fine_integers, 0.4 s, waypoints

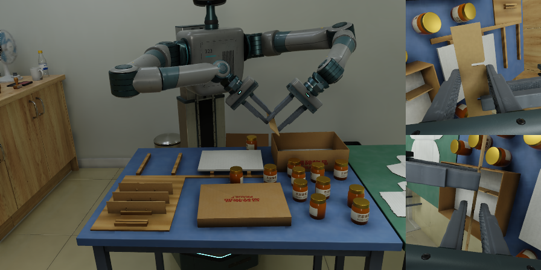R 539 -12 195, 35 61 -71, -35 -61 -71, 21. L 591 -19 190, -36 -61 -71, -36 -61 71, 43. Base. Camera 1588 -747 603, -86 38 -35, 42 91 -5
53934,-1221,19515,-22909,6123,-2516,2091,59123,-1948,19026,22869,-6303,-2588,4335,0,0,0

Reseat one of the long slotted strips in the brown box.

53960,-1079,19330,-22894,6162,-2521,0,59080,-1981,19078,22872,-6305,-2586,3910,1,8,4
